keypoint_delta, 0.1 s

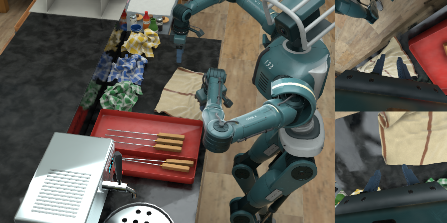R 67 1260 1757, -1 100 0, -15 0 -99, 59. L 168 1286 1455, -7 95 32, -88 9 -47, 33. Base. Camera 1359, 1 67 74, 100 -1 0

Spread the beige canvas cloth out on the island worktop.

R498508503505500494506500502 L510495516488499486488501503
